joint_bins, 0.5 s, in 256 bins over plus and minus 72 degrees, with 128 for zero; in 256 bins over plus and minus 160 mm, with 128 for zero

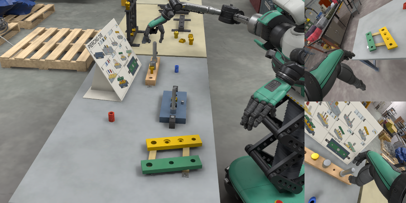R joints 102 76 -75 86 -110 73 -150, 589 -500 159, 0 0 -100, 94 -35 0, 44, tips 15 17 124, 24 77 125, 6 76 125, -9 40 66, -21 39 60. L joints 101 87 -64 114 77 -83 37, 498 397 214, 0 0 -100, -98 -19 0, 96, tips 15 12 123, 21 -106 124, 4 -106 125, -13 -107 122, -28 -104 102. Torso joints 175. Base. Camera 1046 1140 782, -22 -83 -51, -97 26 0

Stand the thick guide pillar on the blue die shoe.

115 131 123 132 125 112 135 80 128 132 128 128 122 128 128 121 128 128 128 128 128 128 128 128 128 128 128 128 128 128 255 128 128 128 128 128 128 128 128 128 128 128 128 128 128 128 128 128 128 128
